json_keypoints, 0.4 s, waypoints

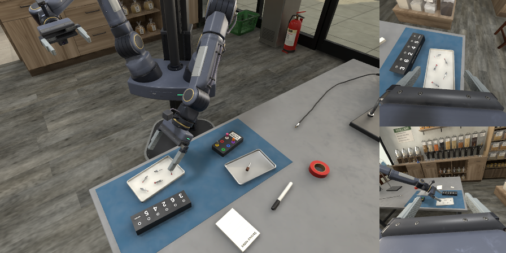R 443 -245 378, 64 74 -22, 75 -66 -3, 110. L 654 72 87, 51 -49 -71, -69 -72 0, 110. Camera 1159 259 701, -73 -12 -68, -12 99 -4
{"right": {"points": [366.6, -334.2, 404.0, 393.9, -202.8, 379.3, 492.0, -288.0, 376.0]}, "left": {"points": [592.5, 130.9, 171.5, 608.5, 25.3, 86.6, 698.7, 118.9, 86.6]}}

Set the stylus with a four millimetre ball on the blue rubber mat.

{"right": {"points": [366.5, -333.9, 404.1, 393.8, -202.5, 379.4, 491.9, -287.7, 376.2]}, "left": {"points": [607.3, 82.3, 160.3, 651.4, 1.6, 71.1, 698.4, 78.3, 70.3]}}
